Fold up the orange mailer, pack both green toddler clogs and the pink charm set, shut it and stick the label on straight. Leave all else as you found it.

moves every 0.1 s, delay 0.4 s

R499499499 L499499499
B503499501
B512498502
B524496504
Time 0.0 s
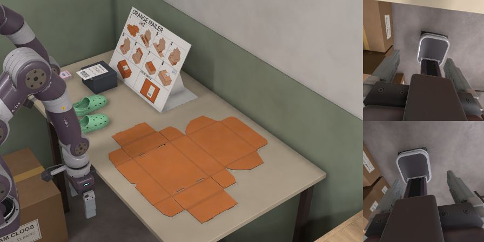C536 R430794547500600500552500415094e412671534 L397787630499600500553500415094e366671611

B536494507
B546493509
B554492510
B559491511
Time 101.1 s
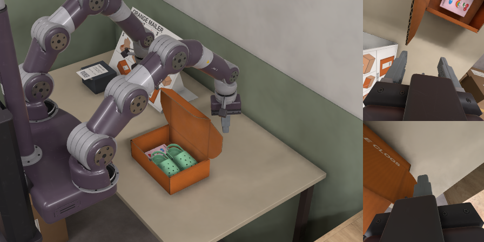C536 R539788627505600504600495501000e492691587 L470789686504600503430505429066e430680654

L517497511499493499460
L536495521499485499460
L545495517499481499460
L547496503500480498467
R500499500 L543497484500479498500
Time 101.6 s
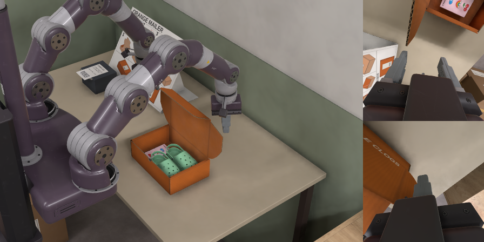C536 R539787627505600504600495501000e492691587 L471789686504600503431505428066e430681654

R499499500 L537500470500480498500
R496507497 L518508474500488499500
R493515495 L501515486
R492516495 L493516494499499499500
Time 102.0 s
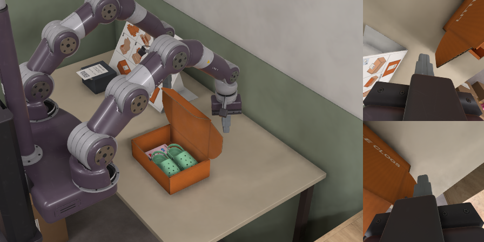C536 R539788627505600504600495501000e492691587 L490788691504600503453505412000e439689657

R492512496 L492512496
R495508497 L494508497
R497506497 L497506498
R499505498 L499506499
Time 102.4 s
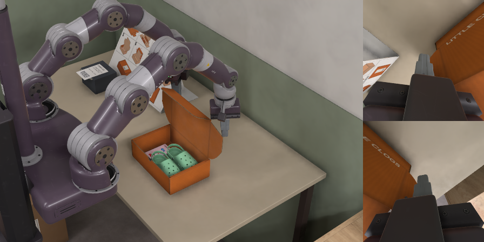C536 R538792626505600504600495501000e492692588 L496792682504600504467505406000e445693653

R500506499 L500507499
R500506500 L500507500
R500506499500502499500 L499506500501498500500
R498506495500511500500 L495505499501489500500
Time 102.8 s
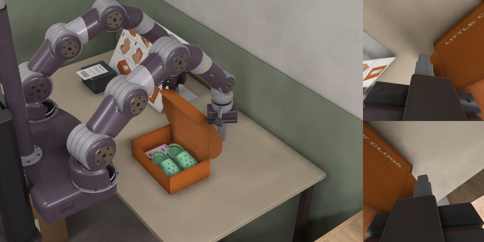C536 R536795625505600504600495501000e492693588 L495795682505600503467504406000e445693653

R496506492500521500500 L491505498500480500500
R495505491500525500500 L489505498500475500500
R493505491500526500500 L489505497499473500500
R492506491499527501500 L488505496499473501500
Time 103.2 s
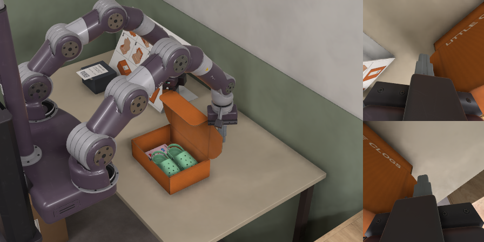C536 R536796625505600505600495498000e493694589 L494797682505600502469504405000e445695653

R490506491498527502500 L488505494499473502500
R489506492498527502500 L488505493498474503500
R488505493497527502500 L488505492498473503500
R488505493497527502500 L489505492499473503500
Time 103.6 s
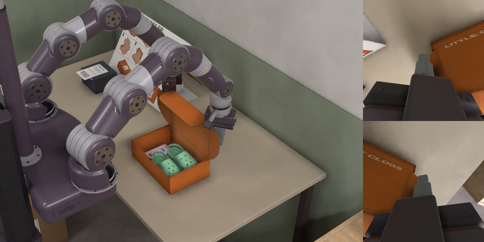C536 R534797622504600505593498464000e493692587 L491797680505600502505502400000e444693653

R487504495497527502500 L490504490499474503500
R486504501499522503500 L495504488496478501500
R486504508502517505500 L501504486493483499500
R487503512504515506500 L505503485493485498500
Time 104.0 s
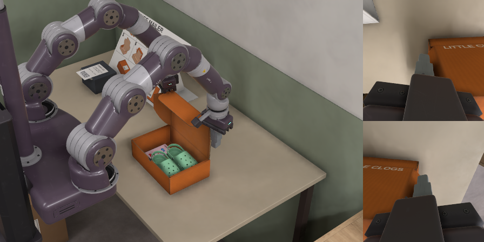C536 R530797618501600503573502432000e492691586 L487797678503600500542499409000e442691653

R487503511504514506500 L506503485493486497500
R487503505502509503500 L500503486496492498500
R485503497 L491502488499497500500
R477503489 L481503483
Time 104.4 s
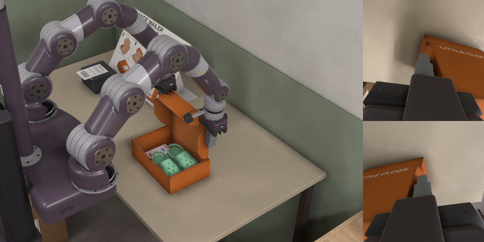C536 R525797619495600507549509413000e491690585 L486797673505600493566491425000e441690652

R470504484 L475504478
R468507481 L472506475
R469510481 L473510476
R472514482 L475514478
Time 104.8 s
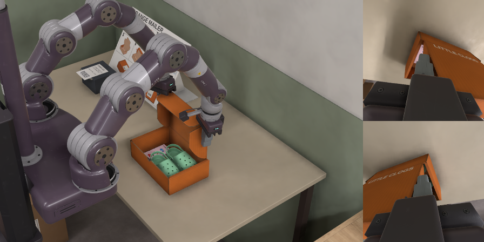C536 R521797620493599512539513409000e490688585 L485798669510599489573486434000e440689652

R474517483 L476517480
R476521484 L477521481
R478523485 L479523483
R480524486 L480524485
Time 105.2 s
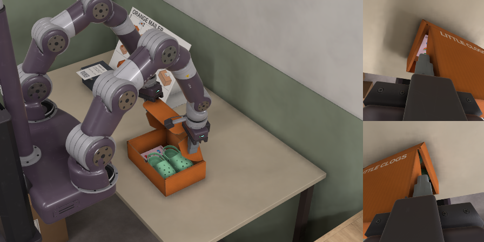C536 R509799612493599512539514409000e486683582 L474799661510599489573485434000e436684649

R481523486e505512508 L481524486
R487515491e505509506 L487515491
R494506495e502503503 L494505496
Re501501500
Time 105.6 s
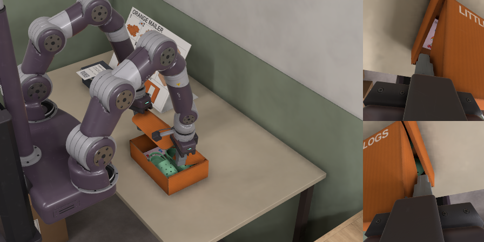C536 R500807606492599512540514409000e485685582 L464807654510599489573485434000e435685647

hold
hold
hold
R502496495 L497500502
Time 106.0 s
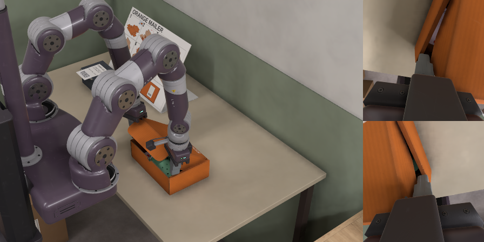C536 R496812603492599511540513409000e486688584 L460812651509599489573486433000e436689646

R509492492501498500500 L496500504
R523486501503487498500 L497500503
R536483514504474497500
R541484525504468496500 L499500500
R538487531504467495500
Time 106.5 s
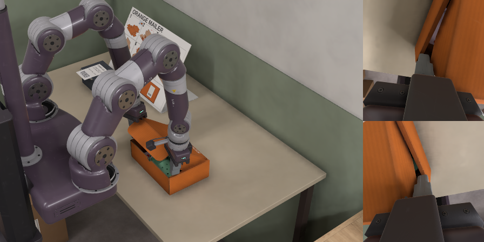C536 R496812602492599511540513409000e486688583 L460812651508599489573486433000e435689647

R529490536505467495500
R518493539505467496500
R498497542505467496500
R481500545506467495500
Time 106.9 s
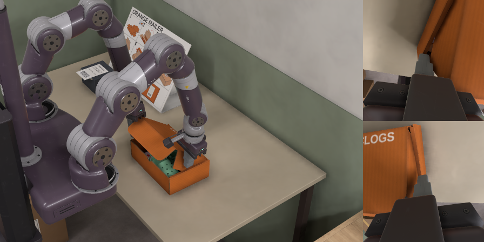C536 R509806607491599513566516427000e490687581 L459812652508599489573486433000e435689647

R472502545506467496500
R471503542505470496500 L499500499
R480506526504481498500
R492508509
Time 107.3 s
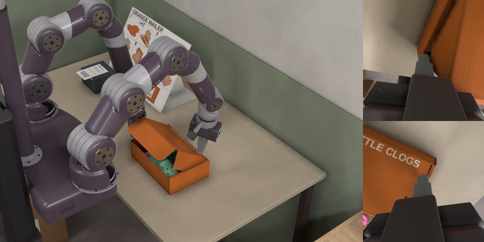C536 R518803623490598515594514468000e491691587 L459812652508599489573486433000e435689647

R498508500
R499506499 L499499499
R499504499 L497493503
L494484506
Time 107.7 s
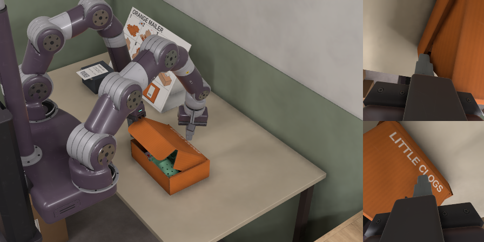C536 R508805639489598516599510509000e485695596 L459812652508599489573486433000e435689647

L491470502499502499500
L489457495498505498500
R499500499 L490451490498506498500
L494454484499506498500
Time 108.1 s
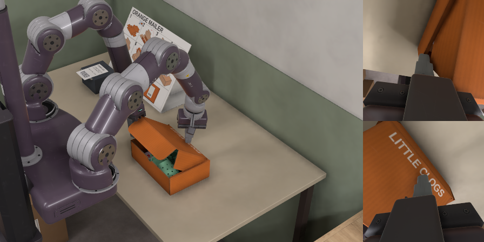C536 R508808640488598517599511509000e486698597 L459811653508599489573486433000e434688648

L504469471498507498500
L514486459498507498500
L520497454498506498500
L523502452497506498500
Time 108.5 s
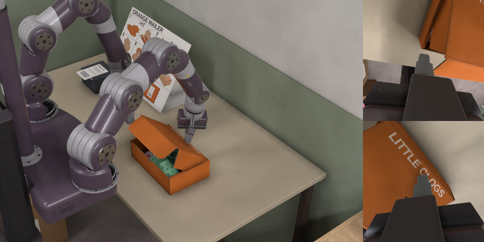C536 R508808640488598517599511509000e486698596 L455795652511598486569483430000e424676643

L523505452497506498500
L522508455497505497500
L516517473498503498500
L510527492
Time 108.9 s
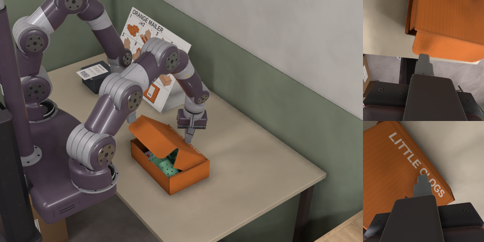C536 R508808640488598517599511509000e486698597 L460787637512598484562480424000e421670634

R499502500 L507530502
R498503499 L507526504
R498504499 L507521505
R498504498 L507518505500500499500
